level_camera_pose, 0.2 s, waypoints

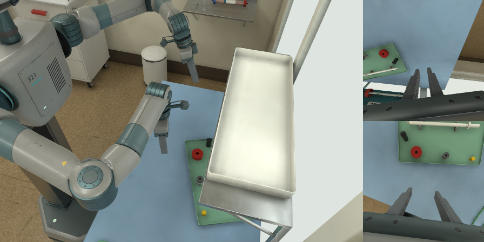R -48 830 615, 5 100 0, 1 0 -100, 66. L 80 758 930, 31 95 -8, 1 9 100, 22. Base. Camera 1845, 2 75 66, 100 -2 0
R488707404505600500501500400066 L520689482531595492501509600022 B500500500

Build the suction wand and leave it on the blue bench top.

R502715413508600501509500400066 L520690482531595491501509600022
